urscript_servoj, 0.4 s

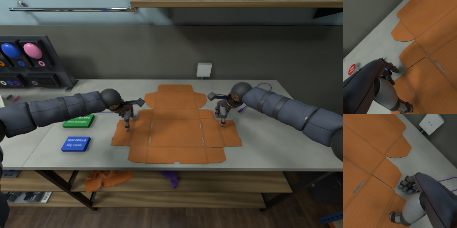R joints 79 26 -93 68 68 -59 39, 665 -132 22, -20 -4 -98, 96 17 -20, 59, tips 15 10 124, 21 84 125, 4 84 125, -12 85 122, -27 86 109. L joints 73 56 -90 98 52 -62 62, 575 298 20, -12 -2 -99, -98 -17 13, 58, tips 15 3 125, 14 -97 125, 6 -44 74, -10 -40 66, -22 -39 59. Torso joints 630. Base. Head 10 45. Camera 127 13 564, 70 13 -71, 18 -98 0
servoj([1.3845, 0.4467, -1.6246, 1.1798, 1.1901, -1.0235, 0.6728]) # right
rq_move(98) # right
set_thumb([0.015, 0.010, 0.124]) # right
set_index([0.021, 0.084, 0.125]) # right
set_middle([0.004, 0.084, 0.125]) # right
set_ring([-0.012, 0.085, 0.122]) # right
set_little([-0.027, 0.086, 0.109]) # right
servoj([1.2793, 0.9846, -1.5638, 1.7079, 0.9117, -1.0788, 1.0824]) # left
rq_move(101) # left
set_thumb([0.015, 0.003, 0.125]) # left
set_index([0.014, -0.097, 0.125]) # left
set_middle([0.006, -0.044, 0.074]) # left
set_ring([-0.010, -0.040, 0.066]) # left
set_little([-0.022, -0.039, 0.059]) # left
set_torso([0.630])
set_base([0.000, 0.000, 0.0000])
set_head([0.1779, 0.7889])

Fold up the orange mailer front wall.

servoj([1.3823, 0.4442, -1.6263, 1.1818, 1.1913, -1.0282, 0.6756]) # right
rq_move(99) # right
set_index([0.021, 0.084, 0.126]) # right
servoj([1.2748, 0.9768, -1.5660, 1.7032, 0.9184, -1.0820, 1.0828]) # left
set_thumb([0.015, 0.002, 0.125]) # left
set_index([0.016, -0.096, 0.125]) # left
set_little([-0.021, -0.039, 0.059]) # left
set_base([0.000, 0.000, -0.0007])
